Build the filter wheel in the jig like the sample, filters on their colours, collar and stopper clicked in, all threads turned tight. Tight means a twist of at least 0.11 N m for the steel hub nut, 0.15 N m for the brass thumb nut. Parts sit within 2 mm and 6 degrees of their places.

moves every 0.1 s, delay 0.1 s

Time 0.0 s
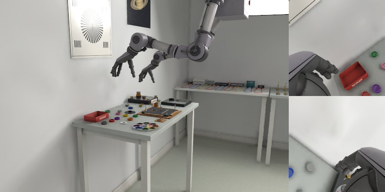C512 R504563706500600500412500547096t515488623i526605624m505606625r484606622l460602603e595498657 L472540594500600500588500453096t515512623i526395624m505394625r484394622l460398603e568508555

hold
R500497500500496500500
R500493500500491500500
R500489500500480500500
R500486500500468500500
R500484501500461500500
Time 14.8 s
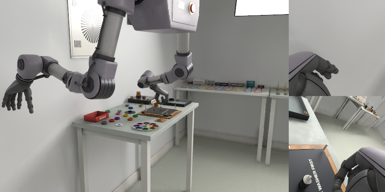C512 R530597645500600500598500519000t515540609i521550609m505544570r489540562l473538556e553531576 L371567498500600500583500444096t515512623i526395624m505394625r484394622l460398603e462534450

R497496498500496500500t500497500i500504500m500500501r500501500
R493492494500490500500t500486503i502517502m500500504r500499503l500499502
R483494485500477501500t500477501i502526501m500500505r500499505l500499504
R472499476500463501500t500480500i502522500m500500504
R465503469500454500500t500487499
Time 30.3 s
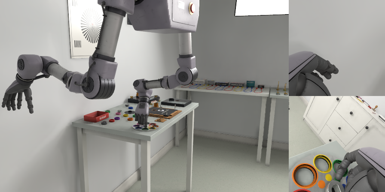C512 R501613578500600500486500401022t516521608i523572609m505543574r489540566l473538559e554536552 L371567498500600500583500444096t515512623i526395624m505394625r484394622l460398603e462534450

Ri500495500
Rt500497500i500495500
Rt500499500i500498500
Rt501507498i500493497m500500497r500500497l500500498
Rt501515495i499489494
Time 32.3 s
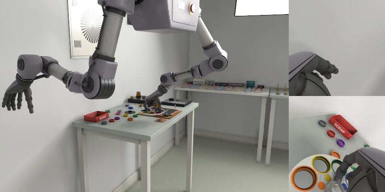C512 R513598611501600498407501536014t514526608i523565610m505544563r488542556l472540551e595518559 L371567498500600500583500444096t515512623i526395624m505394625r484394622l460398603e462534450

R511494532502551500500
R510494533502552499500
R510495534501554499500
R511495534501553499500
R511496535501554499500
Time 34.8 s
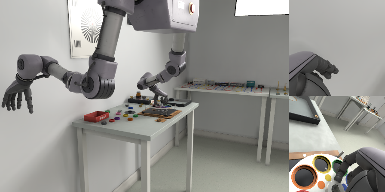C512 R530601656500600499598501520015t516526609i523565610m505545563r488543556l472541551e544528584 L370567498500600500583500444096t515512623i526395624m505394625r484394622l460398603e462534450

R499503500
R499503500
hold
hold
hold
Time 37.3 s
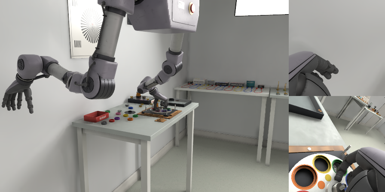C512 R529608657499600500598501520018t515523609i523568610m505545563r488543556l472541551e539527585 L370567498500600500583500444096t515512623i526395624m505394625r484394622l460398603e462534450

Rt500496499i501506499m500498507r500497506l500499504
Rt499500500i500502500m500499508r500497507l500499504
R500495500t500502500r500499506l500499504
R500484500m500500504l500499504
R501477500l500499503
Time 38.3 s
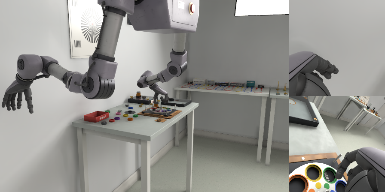C512 R530598657499600500598501520024t516520609i523574610m505543574r489540565l473538559e546528584 L370567498500600500583500444096t515512623i526395624m505394625r484394622l460398603e462534450

hold
Rt500499501i500501502m500500501
Rt500495507i500507509m500501511
Rt499485514i501519515m500513534
Rt500474513i502525512m500544547
Rt500476506i502519504m500557536
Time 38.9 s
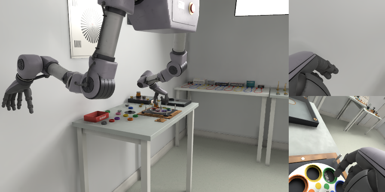C512 R530598657499600500598501520045t515509620i524589624m505549600r489540565l473538559e546528584 L370567498500600500583500444096t515512623i526395624m505394625r484394622l460398603e462534450

Rm500541515
Rt500493499i500504499m500524501
hold
hold
hold
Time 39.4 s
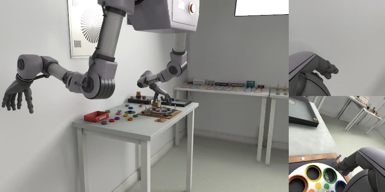C512 R530598657499600499598501520096t515488623i526604625m505606625r489540565l473538559e546528584 L370567498500600500583500444096t515512623i526395624m505394625r484394622l460398603e462534450

R499499500500499500500i500499500m500499500
R496493498500496500500t500504501i500496500m500496500
R490487495500491500500t500507501i499494500m500492500
R474487486500477500500t500509501i499494499m500490500
R457491477500463500500t500510500i499494498m500490500
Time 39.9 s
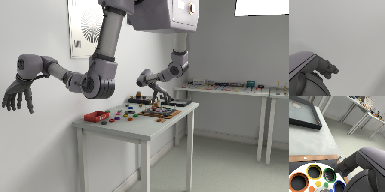C512 R526594655500600500595501530090t515493624i525597627m505600625r489540566l473538559e547528582 L371567498500600500583500444096t515512623i526395624m505394625r484394622l460398603e462534450

R446496471500453500500t500510500i499493499m500490500
R444499470500450500500t500511500i499492500m500489500
R442501470500448501500t500511500i499490500m500489500
R441504469500447501500t500511500i499490500m500489500
R441506469501447501500t500511500m500495500
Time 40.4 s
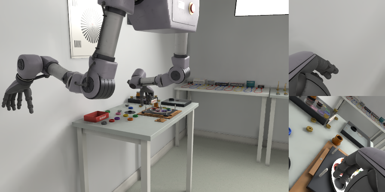C512 R498593641500600499539501592058t515510624i524583625m505583625r489540566l473538559e546535562 L371567498500600500583500444096t515512623i526395624m505394625r484394622l460398603e462534450

R441507469501448501500t500503500i500495500m500495500
R442510469500448501500t500503500i500495500m500496500
R442512470500449502500t500501500i500499500m500499500
R446515473500452502500t501511499i500495500m500496499r500500499l500500499
R453517476500458501500t500501500i500499500m500499500r500500501l500500501
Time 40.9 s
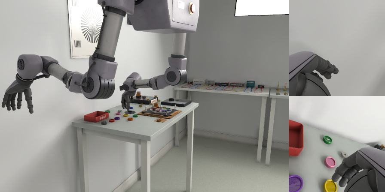C512 R468598625501600500449501586044t515518624i523576625m505576625r489540565l473538559e540537550 L371567498500600500583500444096t515512623i526395624m505394625r484394622l460398603e462534450

R468517484500471501500t500506499i500496499m500496499r500501500l500499500
R481516490499483501500t499496500i500501500m500501500r500500501l500500501
R493510496499493501500
Rm500502501
hold
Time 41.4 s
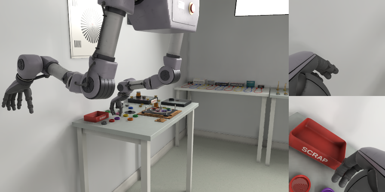C512 R456605619500600500421500562040t515519624i523574625m505575625r489540566l473538560e532536552 L371567498500600500583500444096t515512623i526395624m505394625r484394622l460398603e462534450

hold
R499503501
R499505501
R499507501
R500509500
R500509500
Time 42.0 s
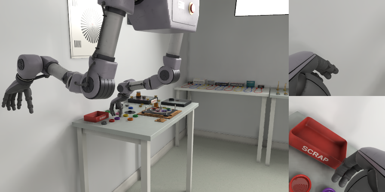C512 R455607619500600500421500562041t515519624i523575625m505575625r489540566l473538560e531536552 L370567498500600500583500444096t515512623i526395624m505394625r484394622l460398603e462534450

R500508500
R500505501
hold
R500500500
hold
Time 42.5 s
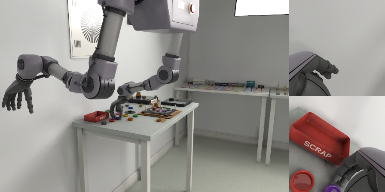C512 R455610619500600500421500562041t515519624i523575625m505575625r489540566l473538560e531535553 L370567498500600500583500444096t515512623i526395624m505394625r484394622l460398603e462534450

Rt500502500i500499500m500498500
Rt500505500i500496500m500495500
Ri500496500m500495500
Rt500504500i500496500m500495500
Rt500503500i500496500m500495500
Rt500498500i500496500m500499500
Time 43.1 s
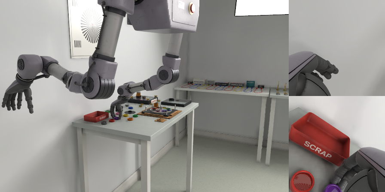C512 R456610619500600500421500562032t515523624i523570625m505570626r489540566l473538560e531535553 L370567498500600500583500444096t515512623i526395624m505394625r484394622l460398603e462534450

Rt501500500i500500499m500499499
Rt501506499i500499500m500497499r500500498l500500499
R500499500t501508499r500500497l500500497
R501494501t500507499m500497499r500500497
R506488502i500497499m500496499r500500497l500500497
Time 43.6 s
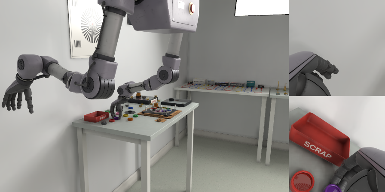C512 R456610619500600500421500562031t516523624i522570626m505569626r489540564l473538558e531535553 L370567498500600500583500444096t515512623i526395624m505394625r484394622l460398603e462534450

R521485507500501500500i500496499m500495499r500500497l500500498
R538484512500503500500r500500497l500500498
R550486517500503500500r500501498l500500498
R556488519500503500500
R558491520500504500500
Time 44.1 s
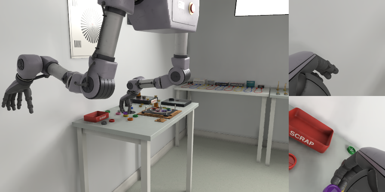C512 R473602625500600500424500564030t515523624i522569625m505568626r489540560l473538554e545536554 L370567498500600500583500444096t515512623i526395624m505394625r484394622l460398603e462534450

R558493519500504500500i500498500r500501498l500501499
R559495520500504500500
R559496520500504500500
R559497520500504500500
R558498520500504500500
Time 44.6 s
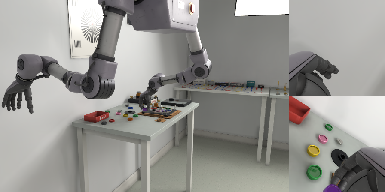C512 R504599635500600500429500570031t515523624i522569626m505568626r488542558l473539553e576528564 L371567498500600500583500444096t515512623i526395624m505394625r484394622l460398603e462534450

R557500519500504500500
R552502517500503500500
R540503513500502500500
R528505510500502499500
R514504505
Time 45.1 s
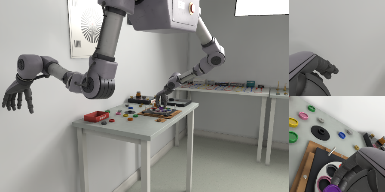C512 R531599644500600500433500574031t515523624i522569626m505568626r488542558l473539553e597512575 L371567498500600500583500444096t515512623i526395624m505394625r484394622l460398603e462534450

R505503501
hold
hold
hold
R500504501
R501509501
